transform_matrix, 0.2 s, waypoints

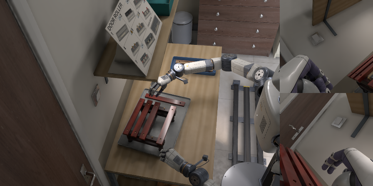R 668 -319 174, 57 47 -68, 52 44 74, 44, tips 16 17 125, 24 76 125, 6 76 125, -10 40 66, -22 39 59. L 608 122 222, 58 -47 -67, -52 42 -74, 0, tips 21 -44 81, 18 -48 124, 6 -44 74, -10 -40 66, -22 -38 59. Base. Camera 561 824 1504, 11 -65 -75, -99 -5 -10
right matrix: -0.642 0.517 0.566 0.668 0.766 0.438 0.470 -0.319 -0.005 0.736 -0.677 0.174; gripper: 0.044; thumb: 0.016 0.017 0.125; index: 0.024 0.076 0.125; middle: 0.006 0.076 0.125; ring: -0.010 0.040 0.066; little: -0.022 0.039 0.059
left matrix: -0.629 -0.523 0.575 0.608 -0.778 0.421 -0.467 0.122 0.002 -0.741 -0.671 0.222; gripper: 0.000; thumb: 0.021 -0.044 0.081; index: 0.018 -0.048 0.124; middle: 0.006 -0.044 0.074; ring: -0.010 -0.040 0.066; little: -0.022 -0.038 0.059
base: 0.000 0.000 0.000

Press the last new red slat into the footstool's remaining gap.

right matrix: -0.825 0.386 0.413 0.648 0.566 0.568 0.598 -0.350 -0.004 0.726 -0.687 0.176; thumb: 0.015 0.017 0.125; middle: 0.006 0.077 0.125; little: -0.021 0.040 0.059
left thumb: 0.021 -0.045 0.080; middle: 0.006 -0.043 0.074; little: -0.022 -0.038 0.060
